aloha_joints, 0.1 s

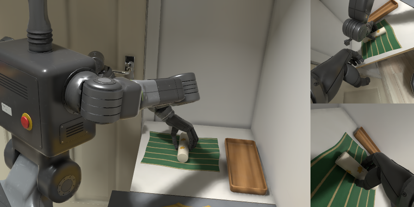R joints 82 5 -120 67 -119 92 -56, 532 -135 25, -9 -23 -97, 57 -81 14, 40, tips 16 17 125, 21 72 126, 4 73 125, -13 72 122, -28 69 109. L joints 28 24 -27 122 39 -92 6, 416 101 143, 0 0 -100, -77 64 0, 55, tips 15 -12 124, 21 -82 126, 4 -82 125, -12 -83 122, -28 -85 109. Torso joints 321. Base. Camera -547 -852 818, 70 57 -43, 65 -76 5
[0.491, 0.423, -0.473, 2.132, 0.676, -1.612, 0.102, 0.58, 0.015, -0.012, 0.124, 0.021, -0.082, 0.126, 0.004, -0.082, 0.125, -0.012, -0.083, 0.122, -0.028, -0.085, 0.109, 1.440, 0.091, -2.092, 1.162, -2.083, 1.607, -0.985, 0.42, 0.016, 0.017, 0.125, 0.021, 0.072, 0.126, 0.004, 0.073, 0.125, -0.013, 0.072, 0.122, -0.028, 0.069, 0.109, 0.321, 0.000, 0.000, 0.000]

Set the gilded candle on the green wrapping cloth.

[0.489, 0.425, -0.471, 2.134, 0.677, -1.611, 0.101, 0.58, 0.015, -0.011, 0.124, 0.021, -0.082, 0.126, 0.004, -0.083, 0.125, -0.012, -0.083, 0.122, -0.028, -0.084, 0.109, 1.445, 0.090, -2.089, 1.163, -2.080, 1.611, -0.987, 0.46, 0.016, 0.015, 0.125, 0.021, 0.074, 0.126, 0.004, 0.076, 0.125, -0.013, 0.075, 0.122, -0.028, 0.071, 0.109, 0.321, 0.000, 0.000, 0.000]
